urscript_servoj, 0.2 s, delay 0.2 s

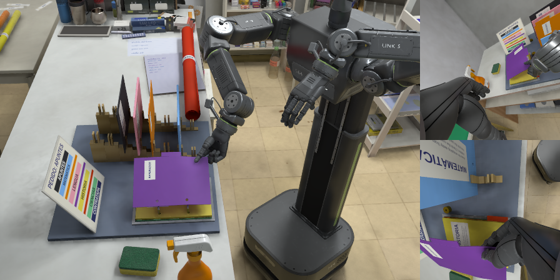R joints 101 7 -110 83 -120 61 76, 643 50 114, 96 19 -20, -18 -12 -98, 0, tips 12 34 104, 20 41 105, 5 43 105, -8 36 47, -18 35 43. L joints -10 130 38 121 105 -64 55, 443 223 306, 0 0 -100, -100 0 0, 81, tips 13 10 103, 18 -89 104, 3 -90 105, -11 -90 102, -24 -88 86. Torso joints 804. Base. Camera 1166 801 990, -45 -60 -66, -80 59 1
servoj([1.7644, 0.1172, -1.9197, 1.4505, -2.0932, 1.0728, 1.3319]) # right
rq_move(255) # right
set_thumb([0.012, 0.034, 0.104]) # right
set_index([0.020, 0.041, 0.105]) # right
set_middle([0.005, 0.043, 0.105]) # right
set_ring([-0.008, 0.036, 0.047]) # right
set_little([-0.018, 0.035, 0.043]) # right
servoj([-0.1820, 2.2616, 0.6690, 2.1132, 1.8376, -1.1148, 0.9631]) # left
rq_move(0) # left
set_thumb([0.013, 0.010, 0.103]) # left
set_index([0.018, -0.089, 0.104]) # left
set_middle([0.003, -0.090, 0.105]) # left
set_ring([-0.011, -0.090, 0.102]) # left
set_little([-0.024, -0.088, 0.086]) # left
set_torso([0.804])
set_base([0.000, 0.000, 0.0000])

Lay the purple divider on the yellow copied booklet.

servoj([1.7344, 0.1139, -1.9369, 1.4507, -2.1305, 1.0595, 1.3590]) # right
set_thumb([0.022, 0.076, 0.072]) # right
set_index([0.012, 0.019, 0.091]) # right
set_middle([0.002, 0.021, 0.090]) # right
set_ring([-0.009, 0.035, 0.047]) # right
